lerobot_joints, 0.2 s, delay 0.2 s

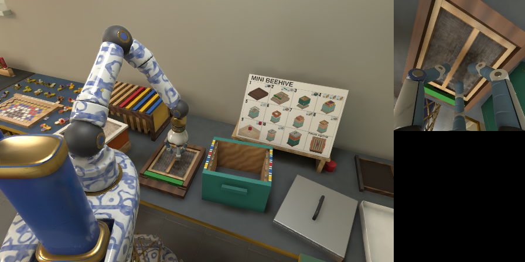R joints 11 49 -42 124 70 40 6, 325 -246 90, 6 9 -99, -38 -92 -11, 38, tips 0 -27 147, 23 13 147, -23 13 147. Torso joints 583. Base. Camera -516 -320 884, 78 -2 -62, -2 -100 0
{"j1.pos": 10.7, "j2.pos": 49.5, "j3.pos": -42.1, "j4.pos": 124.3, "j5.pos": 69.7, "j6.pos": 39.6, "j7.pos": 6.4, "grip.pos": 26, "thumb_x.pos": 0.0, "thumb_y.pos": -27.3, "thumb_z.pos": 146.6, "index_x.pos": 23.0, "index_y.pos": 13.2, "index_z.pos": 146.9, "middle_x.pos": -23.0, "middle_y.pos": 13.4, "middle_z.pos": 146.7, "t1.pos": 583.0, "forward.pos": 0.0, "left.pos": 0.0, "turn_left.pos": 0.0}

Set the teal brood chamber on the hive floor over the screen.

{"j1.pos": 6.7, "j2.pos": 45.9, "j3.pos": -53.4, "j4.pos": 120.7, "j5.pos": 60.6, "j6.pos": 47.5, "j7.pos": 28.3, "grip.pos": 46, "thumb_x.pos": 0.0, "thumb_y.pos": -39.4, "thumb_z.pos": 146.3, "index_x.pos": 35.0, "index_y.pos": 20.2, "index_z.pos": 147.0, "middle_x.pos": -35.0, "middle_y.pos": 20.4, "middle_z.pos": 146.7, "t1.pos": 583.1, "forward.pos": -0.1, "left.pos": 0.2, "turn_left.pos": 0.0}
